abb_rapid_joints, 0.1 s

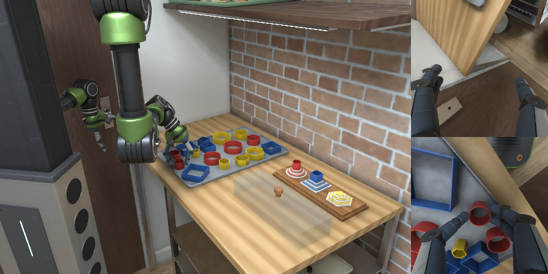R joints -12 -11 105 -40 -96 -88, 388 -226 33, 0 0 -100, -11 99 0, 35, tips 0 -27 146, 12 25 147, -12 25 147. L joints -18 -8 112 4 -108 -3, 457 79 100, 53 -27 -80, -76 26 -60, 126, tips 0 75 145, 12 -74 147, -12 -74 147. Torso joints 769. Base. Camera -713 -603 682, 88 21 -43, 21 -98 -4
T_ROB_R: MoveAbsJ [-12.2,-11.4,104.6,-39.9,-96.4,-87.6], vmax, fine, tool0;
T_ROB_R: g_MoveTo 34.8;
T_ROB_R: Set_thumb [0.0,-27.3,145.7];
T_ROB_R: Set_index [11.5,24.7,147.3];
T_ROB_R: Set_middle [-11.5,24.6,147.0];
T_ROB_L: MoveAbsJ [-17.8,-8.1,112.2,3.7,-107.5,-3.4], vmax, fine, tool0;
T_ROB_L: g_MoveTo 126.1;
T_ROB_L: Set_thumb [0.0,75.2,145.4];
T_ROB_L: Set_index [11.5,-74.1,146.5];
T_ROB_L: Set_middle [-11.5,-74.1,146.5];
Set_torso [768.8];
Set_base [0.0,0.0,0.0];

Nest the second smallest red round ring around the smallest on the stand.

T_ROB_R: MoveAbsJ [-12.2,-11.5,106.8,-40.1,-98.0,-88.9], vmax, fine, tool0;
T_ROB_R: g_MoveTo 19.7;
T_ROB_R: Set_thumb [0.0,-21.3,143.7];
T_ROB_R: Set_index [11.5,19.7,145.3];
T_ROB_R: Set_middle [-11.5,21.6,145.0];
Set_base [-0.1,-0.3,0.0];
